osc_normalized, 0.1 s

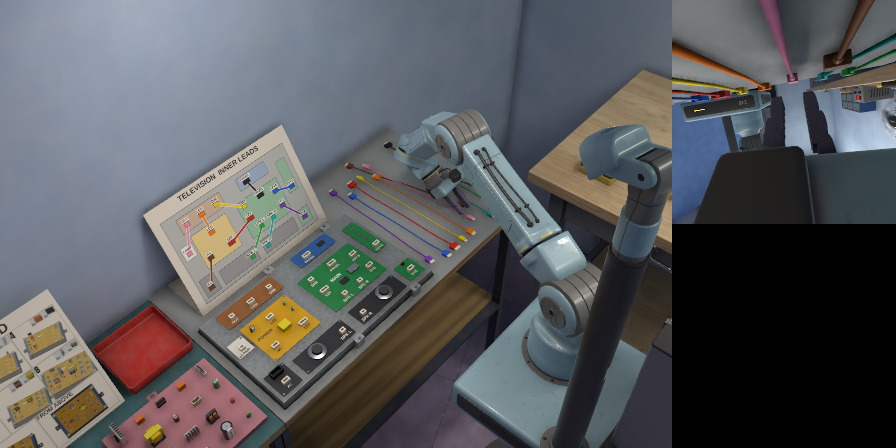R 496 -223 35, -78 -6 -62, 8 -100 0, 20. Base. Camera -267 877 1343, 53 -46 -71, -71 -70 -7

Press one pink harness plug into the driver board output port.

[-0.022, -0.008, -0.030, 0.000, 0.000, 0.000, 0.45, 0.000, 0.000, 0.000]
